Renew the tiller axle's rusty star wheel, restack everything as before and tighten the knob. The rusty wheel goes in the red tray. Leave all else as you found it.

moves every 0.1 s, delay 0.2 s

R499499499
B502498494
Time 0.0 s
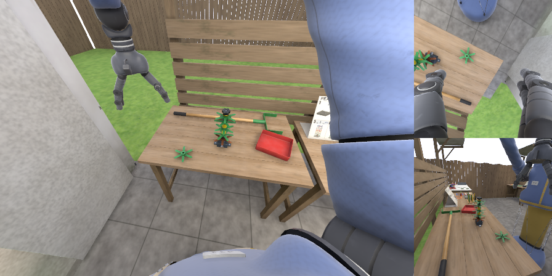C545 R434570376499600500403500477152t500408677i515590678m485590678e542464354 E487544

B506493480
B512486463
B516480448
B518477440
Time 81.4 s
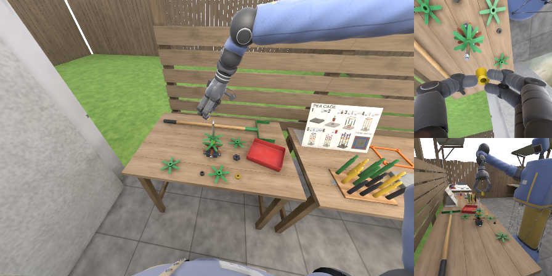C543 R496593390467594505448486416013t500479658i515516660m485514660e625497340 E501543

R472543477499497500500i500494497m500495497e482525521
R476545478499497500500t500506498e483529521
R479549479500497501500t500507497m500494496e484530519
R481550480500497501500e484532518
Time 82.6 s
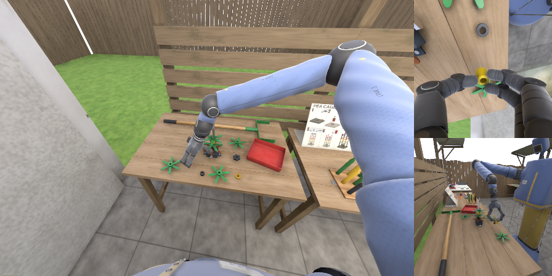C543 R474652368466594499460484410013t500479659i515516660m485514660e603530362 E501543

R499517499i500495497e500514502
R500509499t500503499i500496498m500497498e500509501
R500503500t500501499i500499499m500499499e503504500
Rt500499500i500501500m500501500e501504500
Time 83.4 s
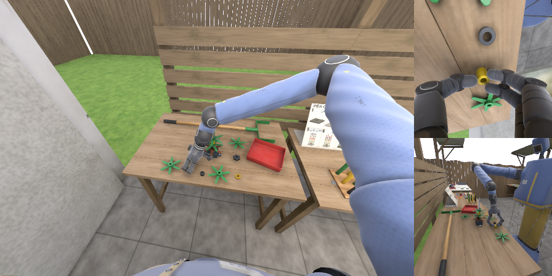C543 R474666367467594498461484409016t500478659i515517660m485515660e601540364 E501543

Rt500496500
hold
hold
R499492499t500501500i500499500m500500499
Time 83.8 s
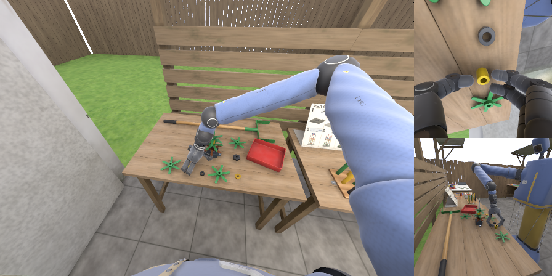C543 R474666367467594498461485409032t500471658i515526660m485526660e601540364 E501543

R499484500t500498500i500503500m500503500
R497471502
R495460505i500503500e502473495
R494452512501499500500m500501500e500467494
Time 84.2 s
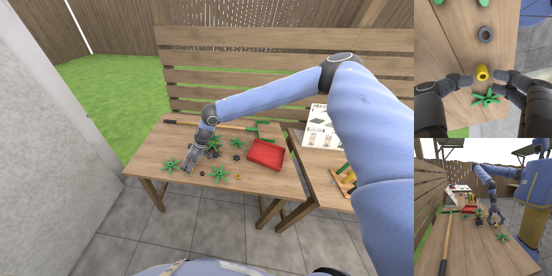C543 R474662367467594498461485409034t500471658i515528660m485528660e601538364 E501543

R494450520e499466493
R499451528501499499500e504468492
R506455532502500499500
R516458534
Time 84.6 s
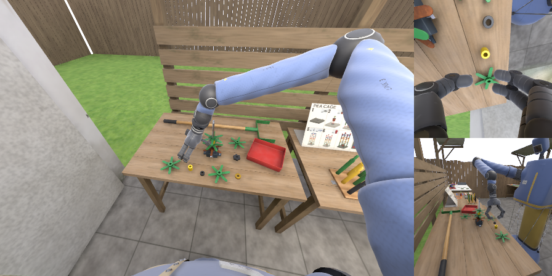C543 R472644372466594499462485409038t500469658i515530660m485530660e601524362 E501543

R525464534501499500500
R535472531501499500500e526484484
R540480525502499499500
R540488518
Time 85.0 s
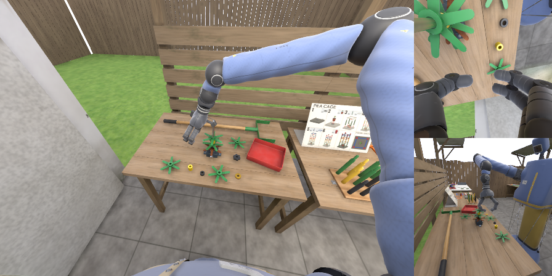C543 R481625388467594501463487408038t500469658i515530660m485530660e607514357 E501543

R536496511
R533502505501500499500
R531507500502499499500
R525514497e520508491
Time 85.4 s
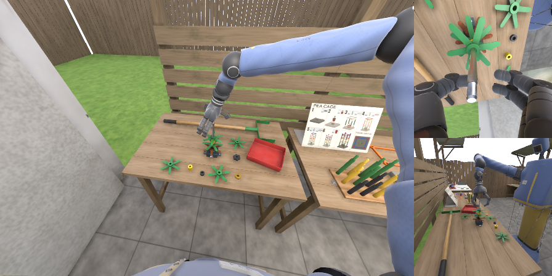C543 R497621396467594502463489408038t500469658i515530660m485530660e619511350 E501543

R518520496e514510495
R506521497501500500500
R498519499
R495514500501499499500
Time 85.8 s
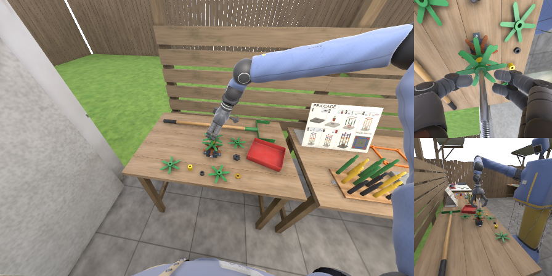C543 R507627395468595503464491407038t500469658i515530660m485530660e628513346 E501543

R496508500t500505500i500495500m500496500
R498502499500500500500t500506500m500495500
R499500499i500495500m500495500
Rt500498500i500495500m500495500
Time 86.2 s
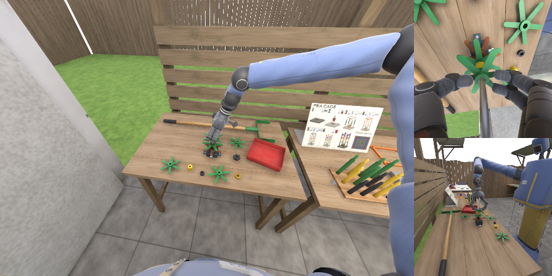C543 R506634395468595504465492407037t500470658i515529660m485529660e627517348 E501543

Ri500495500m500495500
Ri500495500m500495500
Ri500495501m500495500
Ri500496501m500495500
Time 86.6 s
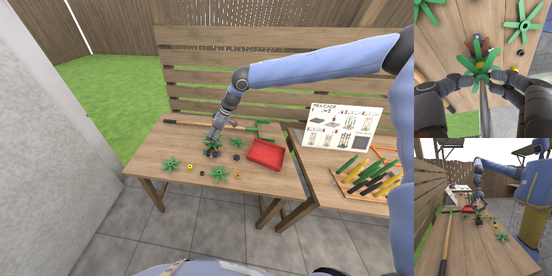C543 R506634396468595504464492407028t500472658i515522660m485522660e627517348 E501543

Ri500495501m500495500
Ri500495500m500495500
Ri500495500m500495500
Ri500501500m500495500
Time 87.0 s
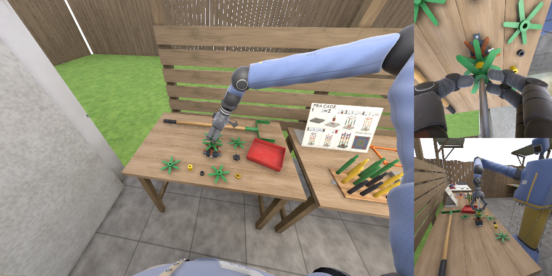C543 R506634396468595504464491407024t500471658i515518660m485517660e627517348 E501543

Ri500501500m500495500
Rt500506500i500498499m500498499
Rt500511497i500493497m500494495
Rt500515495i500489495m500490493
Rt500515494i500487494m500488492
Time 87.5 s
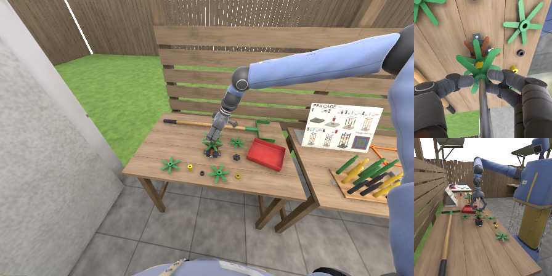C543 R506634396468595504464492407020t500473658i515517660m485514661e627517348 E501543

Rt500515494i500486494m500486492
R498497499
R498492499
R498485499t500513494i500487494m500487493
R499477499t500514493i500487493m500487492
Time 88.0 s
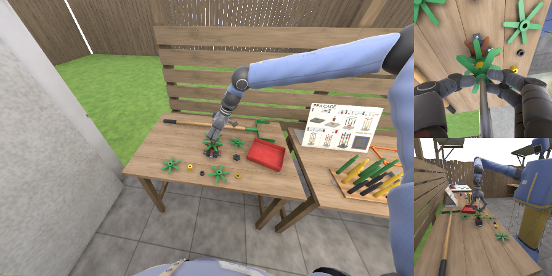C543 R506633395468595504464491407018t500474658i515517661m485514662e627517348 E501543

R499474498i500486492e502486494
R499473499e501484494
R499471499
R499471499
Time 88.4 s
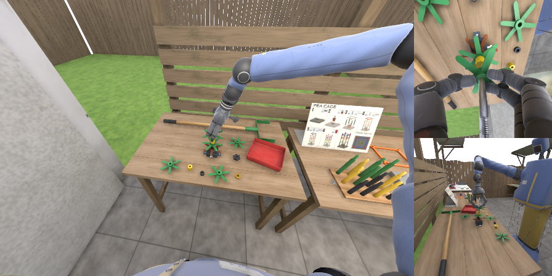C543 R506625395468595504464492407017t500475659i515516661m485513661e627513346 E501543

R499472499
R499473499
R499472499
R499472499e500487494
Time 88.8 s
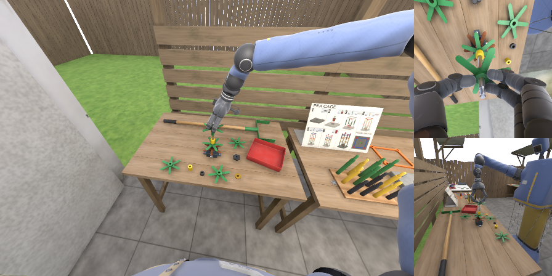C543 R506615395468595504464492407017t500475659i515516661m485513661e628507343 E501543

R499472499e500485493
R499472499
R498473500500501500500
R496473500
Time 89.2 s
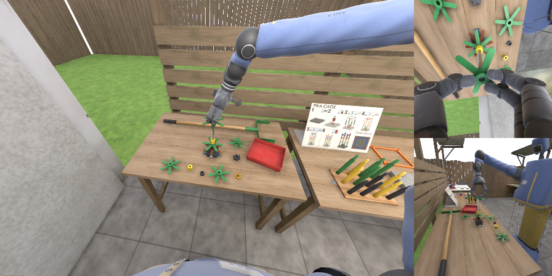C543 R506602395468595504464492407017t500475659i515516661m485513661e628501340 E501543

R487477499500503499500
R476484499500505499500t500515492m500489493e482491507
R462497499500506500500e474496514
R453509499500506500500
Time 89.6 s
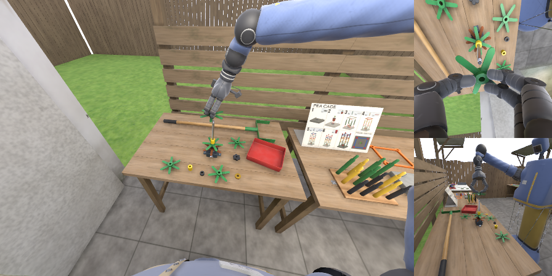C543 R504593395468595505462492408017t500475659i515516661m485513661e626496339 E501543

R450520498500505500500
R452526498500504500500
R455530499501504500500e463517524
R456532499501504500500e462518523
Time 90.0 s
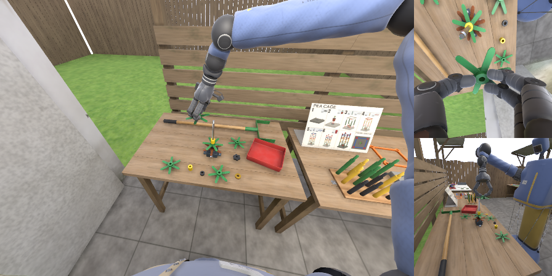C543 R484598395469595507454491412017t500475659i515517661m485513661e612496347 E501543

R456533498501503501500e462521522
R456534498500503501500e461523521
R457534498500503500500e460524519
R455533498501504500500e458525518
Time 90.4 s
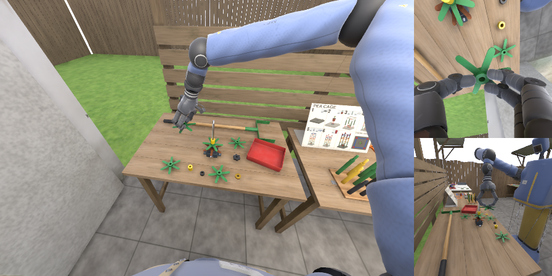C543 R465612395469595508449491414017t500475659i515517661m485513661e595503357 E501543

R455532499501503501500e458526516
R455532499501503501500e458525514
R456532499501503500500e457525512
R455532499501503500500e455526510
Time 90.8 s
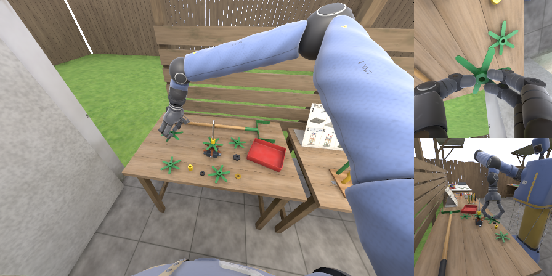C543 R447627395470595509445491417017t500475659i515517661m485513661e576512364 E501543

R455531499501503500500i500485491m500489494e455527508
R455532499501503501500e455528506
R457533499500504501500e456528504
R460535499501504500500
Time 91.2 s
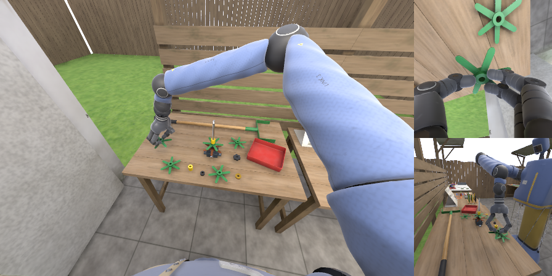C543 R430639395470595511442491419017t500475659i515517661m485513661e557522368 E501543

R470536499501504500500
R481536499501503500500
R493531500501502501500
R498525499
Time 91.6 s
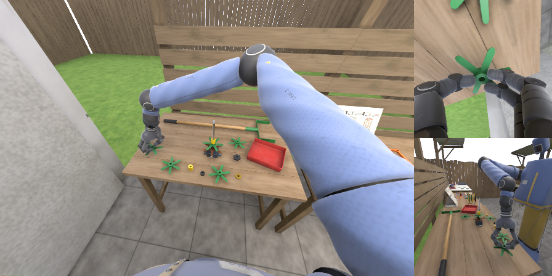C543 R413656395471595512437491423017t500475659i515516661m485513662e540534369 E501543

R501516499
R501509499t500511495i500489494m500492496
R500503500t500504498i500496498m500497499e498503500
R500502499t500499500i500501500m500501500e498502500
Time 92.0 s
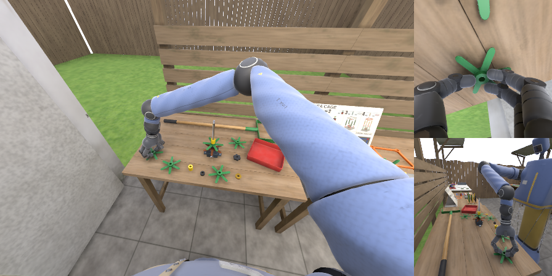C543 R412666395470595513437491423017t500475659i515516661m485513662e536543370 E501543

Rt500498500i500502500m500503500e498503500
Rt500496500i500504500m500504500
Rt500495500i500505501m500505500
Rt500489501i500515501m500514499
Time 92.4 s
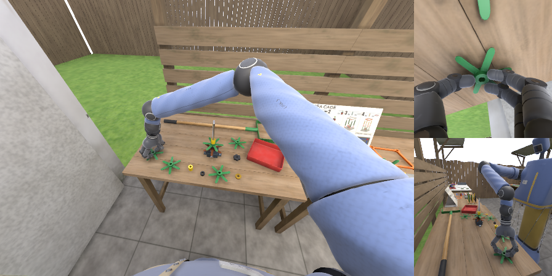C543 R412667395470595513437491423019t500473658i515517660m485514661e536543370 E501543

Rt500489502i500516501m500516499
Rt500490502i500516500m500512499
R500500500t500493502i500511500
R500495500t500502500i500501500m500501499
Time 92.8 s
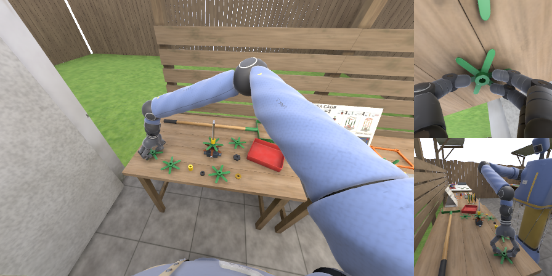C543 R412667395471595513437491423041t500465658i515529660m485527660e536543370 E501543

R501487500t500505500i500496501
R504477499t500507499m500499500
R511469499500501500500e514481500
R523464499i500499500m500500501e526476500
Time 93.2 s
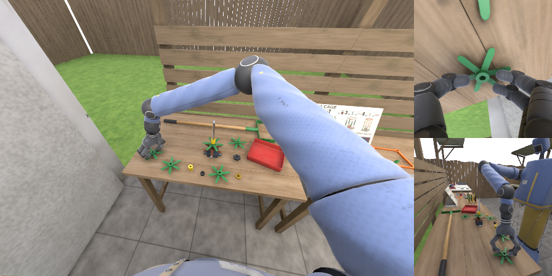C543 R412664395470595513437491423043t500465659i515532660m485530660e537542370 E501543

R533462499499501500500t500502500e537475500
R541464500499501500500t500501500i500499500e543477499
R544466501t500503500i500497500m500497500e545477497
R546470501499501500500t500502499i500498499m500498499e547479495
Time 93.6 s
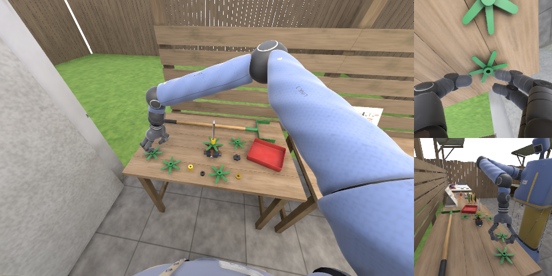C543 R423649395470594514435491424039t500468658i515530660m485530660e547532370 E501543

R546471501t500502500i500498500m500498500
R547473502t500502499i500498499m500498499
R548474503499501500500t500501501i500499500m500499500
R549477503t500501499i500498499m500498499e546487489
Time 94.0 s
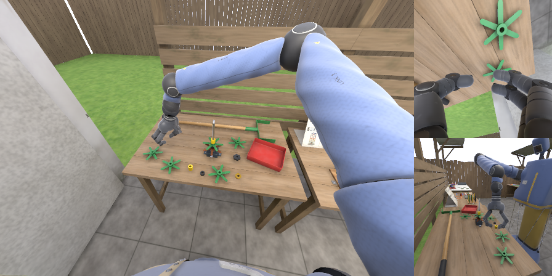C543 R440638395470594514435490425035t500470658i515528660m485528660e567521368 E501543

R550479504499501499500t500500501i500500501m500500501e546486487
R550482505e546490486
R550484505499501500500i500501501m500501501e547493484
R551488505499501500500e547496483
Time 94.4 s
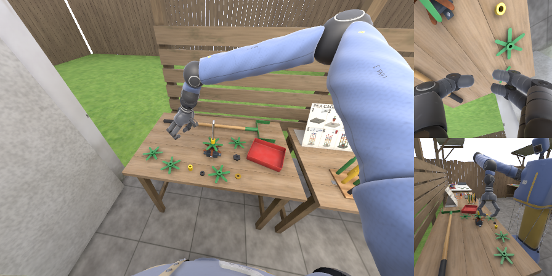C543 R464627398470594514433489426033t500472658i515527660m485527660e588515363 E501543

R552491505500502500500e546499482
R548496503e541502483
R543500501499502500500e537504484
R536505498e532507486
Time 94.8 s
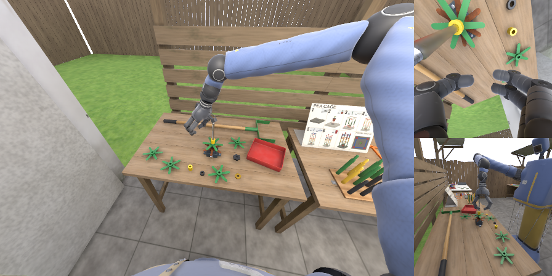C543 R486623400469594514432489428034t500471659i515528661m485527661e609512355 E501543

R531508494499502500500e527509488
R526512489e525510489
R522514487500502500500
R516519488500502500500
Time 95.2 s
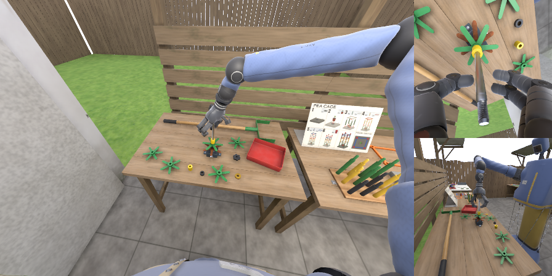C543 R501625399469594514430487429034t500471659i515528661m485527661e623514349 E501543

R509523491499502500500
R502523496
R497519500t500505500i500495500m500495500
R496511502
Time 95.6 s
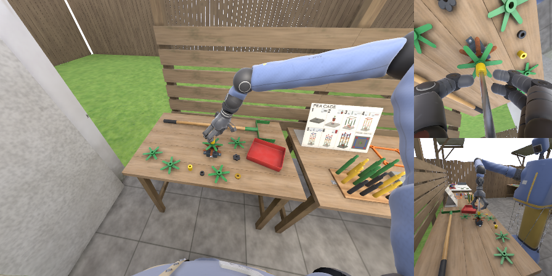C543 R507634395469594514429487431034t500471659i515528661m485527661e630520346 E501543

R497506501t500505500i500494500m500494500
R498502500t500503500i500494500m500494500e499501501
R499500500t500502500i500494500m500494500
Rt500497500i500494500m500494500
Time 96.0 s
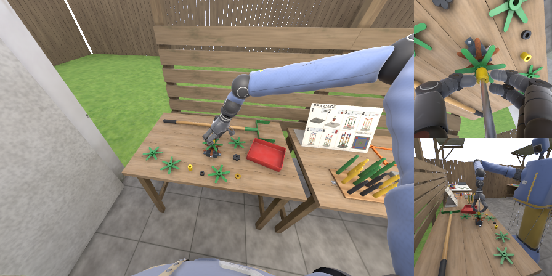C543 R506639396469594514429487431024t500476659i515522661m485522661e629524348 E501543

Ri500494499m500494499
Ri500494500m500494500
Ri500495500m500495500
Rt500503500i500499500m500500499
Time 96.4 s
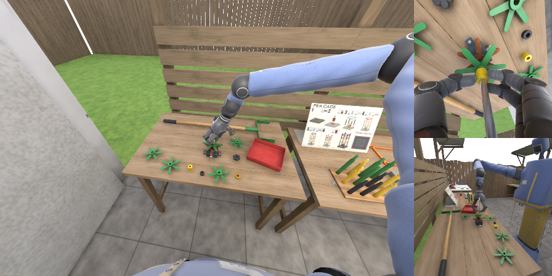C543 R506640396469594514429487431019t500474659i515516660m485515660e629523348 E501543

Rt500505499i500499499m500499499
Rt500507497i500497497m500498497
Rt500508496i500494496m500495497
Rm500494497
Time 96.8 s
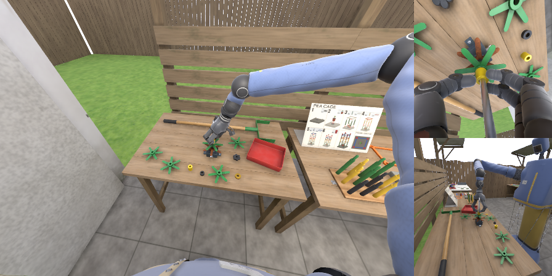C543 R506639396469594514429487431016t500475659i515515661m485514660e629523348 E501543

Rt500508497i500492496m500493497
R499498499
R499495499
R499491499
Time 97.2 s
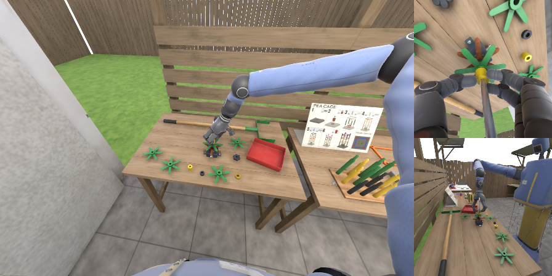C543 R506640396469594514429487431014t500477658i515515660m485514660e629523348 E501543

R499484499
R499477499
R499471499
R499468499e503483493
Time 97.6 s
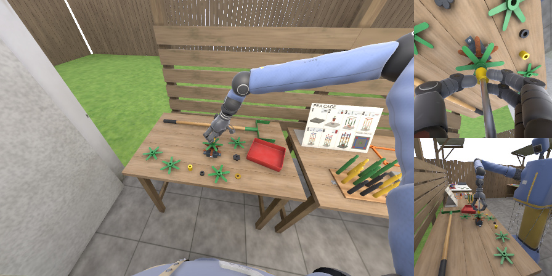C543 R506635396469594514429487431014t500477658i515515661m485514660e629522347 E501543

R499467499e501481493
R499467499e501482493
R499467499e502484493
R499466499e503484492
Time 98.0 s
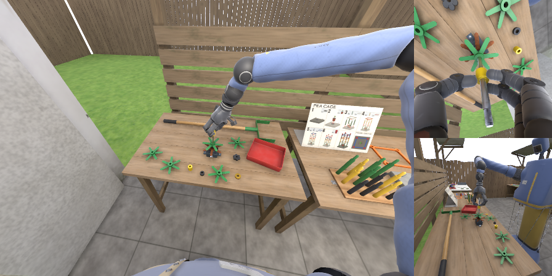C543 R506622396469594514429487431014t500477658i515515661m485514660e630514345 E501543

R499467499e501485493
R499468500e501485493
R499467500
R499467499
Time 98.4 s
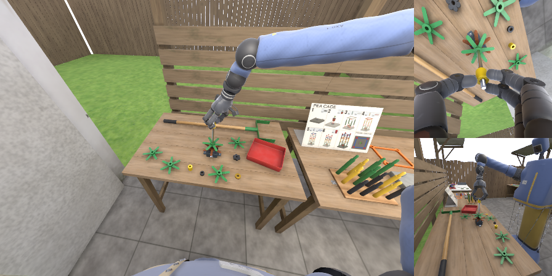C543 R506610396469594514429487431014t500477658i515515661m485514660e630507342 E501543

R498468499500501500500
R495470500500502500500
R487479502500505500500e489488501
R477489504499507500500
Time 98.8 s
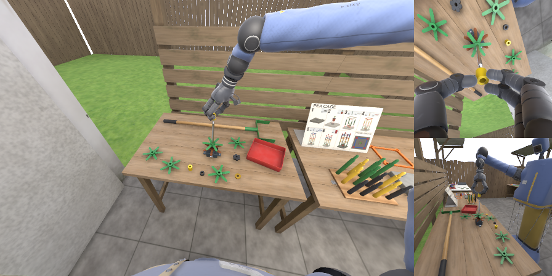C543 R506595396469594514428486432014t500477658i515515661m485514660e631500338 E501543

R468506506499508500500
R464523507500508500500
R466537507500507500500e470518525
R470543505500507500500e472522524
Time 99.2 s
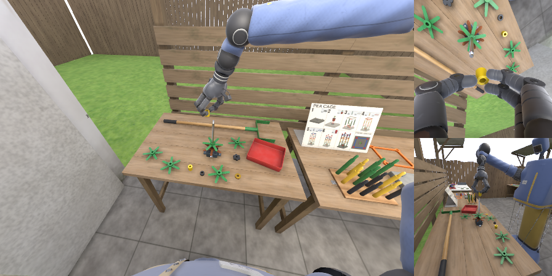C543 R496594398470594516421486440014t500477658i515515661m485514660e623497342 E501543

R473546503500506500500e476526523
R475549503500506501500e476531523
R475550503501506501500e476534522
R476550503501505500500e476533520
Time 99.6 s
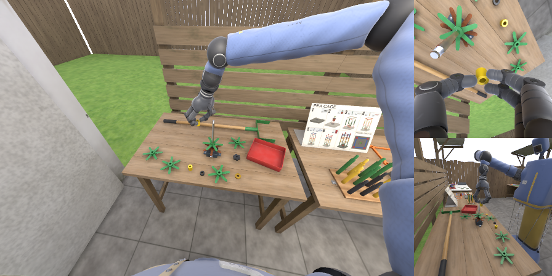C543 R484613401472594518416485448014t500477658i515515661m485514660e609505352 E501543

R476549504501505500500e475534519
R476548504500506501500e475533517
R476549503500506501500
R478549504501506500500
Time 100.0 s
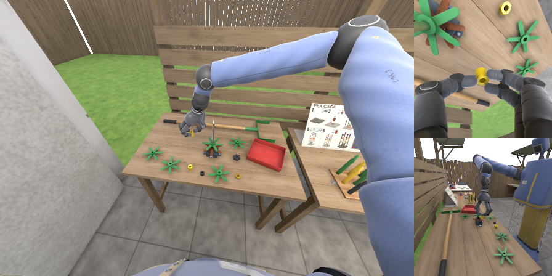C543 R474634403474594520412485455014t500477658i515515661m485514660e598518361 E501543

R483546502501505500500
R489541500500505500500e486530508
R496533500e492523505
R498525499e498519503
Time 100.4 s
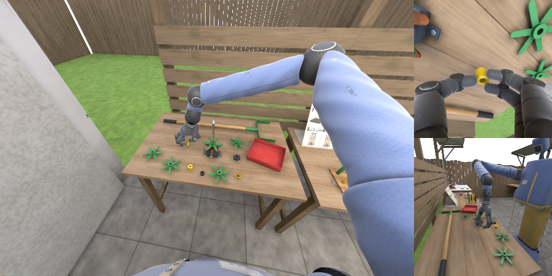C543 R466655405475594521409484462014t500477658i515515661m485514660e587532367 E501543

R500516499e499514502
R500509499t500505498i500493497m500494497
R499503499t500502499i500498499m500498499
R499501499t500499500i500501500m500501500
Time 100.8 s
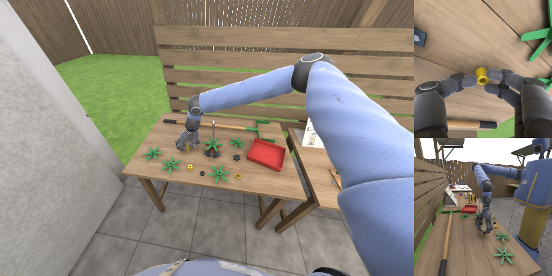C543 R465665405475594522408484464014t500477658i515515661m485514660e584539369 E501543

Rt500498500i500502500m500503500
R500500499t500496500i500504500m500504500
Rt500495500i500505500m500505500
R499499499t500492500i500511499m500512499
